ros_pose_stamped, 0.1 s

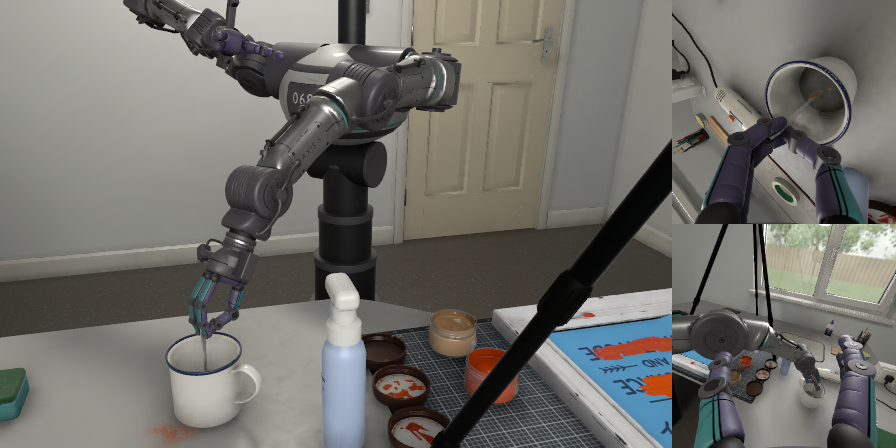R 301 14 1150, 48 88 -7, 86 -45 24, 83, tips 0 -50 96, 8 49 97, -8 49 97. L 560 141 860, 57 -5 -82, -77 33 -55, 0, tips 0 2 95, 8 -3 96, -8 -1 95. Camera 997 579 1219, -80 -48 -36, -52 86 0
right_pose: {position: {x: 0.3011, y: 0.0140, z: 1.1501}, orientation: {x: -0.579, y: -0.447, z: -0.624, w: 0.274}}
right_gripper: {position: 0.0832}
right_thumb: {thumb_x: 0.0000, thumb_y: -0.0498, thumb_z: 0.0961}
right_index: {index_x: 0.0076, index_y: 0.0490, index_z: 0.0969}
right_middle: {middle_x: -0.0076, middle_y: 0.0490, middle_z: 0.0969}
left_pose: {position: {x: 0.5601, y: 0.1411, z: 0.8605}, orientation: {x: -0.547, y: 0.782, z: -0.191, w: 0.231}}
left_gripper: {position: 0.0000}
left_thumb: {thumb_x: 0.0000, thumb_y: 0.0018, thumb_z: 0.0946}
left_index: {index_x: 0.0076, index_y: -0.0030, index_z: 0.0957}
left_middle: {middle_x: -0.0076, middle_y: -0.0010, middle_z: 0.0952}

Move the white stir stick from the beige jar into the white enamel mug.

right_pose: {position: {x: 0.3011, y: 0.0141, z: 1.1501}, orientation: {x: -0.579, y: -0.447, z: -0.624, w: 0.274}}
left_gripper: {position: 0.0107}
left_thumb: {thumb_x: 0.0000, thumb_y: 0.0128, thumb_z: 0.0956}
left_index: {index_x: 0.0076, index_y: -0.0130, index_z: 0.0967}
left_middle: {middle_x: -0.0076, middle_y: -0.0130, middle_z: 0.0962}
